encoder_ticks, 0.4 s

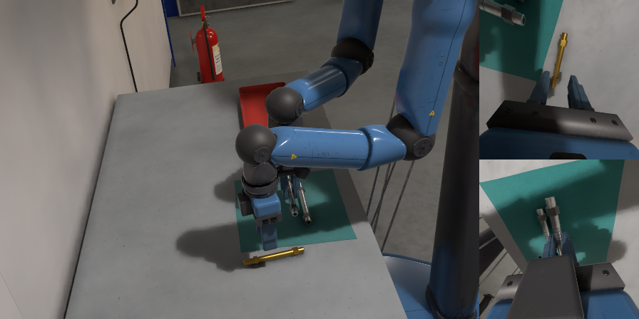R joints -52 17 85 0 -103 -38, 364 149 60, 0 0 -100, 100 0 0, 14. L joints 13 2 107 0 -110 -4, 432 300 71, 0 0 -100, -17 99 0, 36. Torso joints 782. Base. Camera 452 1141 847, 1 -82 -57, -99 6 -11
1455,2246,3016,2048,882,1614,14,2199,2072,3268,2045,802,2007,36,782,0,0,2048

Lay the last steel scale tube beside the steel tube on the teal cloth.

1457,2244,3003,2050,898,1613,0,2199,2072,3268,2045,802,2007,36,782,0,0,2048
